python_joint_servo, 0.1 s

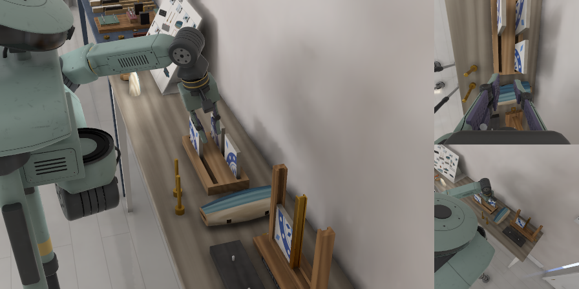R joints -100 102 59 128 72 98 56, 546 194 192, 23 9 -97, 97 -1 23, 28. Torso joints 604. Base. Camera 209 -955 916, 25 80 -54, 95 -30 0
arm.servo_j([-1.745, 1.781, 1.022, 2.239, 1.262, 1.705, 0.981])
arm.gripper.move(0.028)
torso.move(0.604)
base.move(0.000, 0.000, 0.000)

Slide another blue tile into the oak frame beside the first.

arm.servo_j([-1.794, 1.754, 1.103, 2.040, 1.205, 1.711, 1.222])
